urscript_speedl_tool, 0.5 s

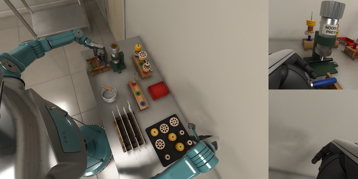R 332 626 50, -1 96 27, 100 0 2, 37, tips 15 11 124, 15 82 125, 6 44 74. L -186 784 584, 28 67 -69, -92 0 -38, 14, tips 15 -26 125, 15 -68 126, 6 -43 74. Base. Camera 822, 4 91 41, 100 -5 0

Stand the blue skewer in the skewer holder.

speedl(in_tool([0.000, 0.000, 0.000, 0.00, 0.00, 0.00]), a=5) # right
rq_move(157) # right
set_thumb([0.000, 0.000, 0.000]) # right
set_index([0.000, 0.000, 0.000]) # right
set_middle([0.000, 0.000, 0.000]) # right
speedl(in_tool([-0.004, 0.000, 0.005, 0.00, 0.00, 0.00]), a=5) # left
rq_move(241) # left
set_thumb([0.002, -0.012, 0.000]) # left
set_index([0.002, 0.012, 0.000]) # left
set_middle([0.000, 0.000, 0.000]) # left
set_base([0.000, 0.000, 0.000])
